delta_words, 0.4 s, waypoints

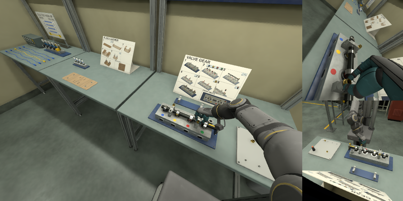R 254 490 335, 0 100 -1, -57 1 82, 2, tips 13 28 104, 13 50 105, 6 37 56. Base. Camera 597, 0 71 71, 100 0 0

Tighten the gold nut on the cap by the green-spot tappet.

R up 1 cw 55 tipright 1 close 2t502513496i502490496m500501496 B500500500
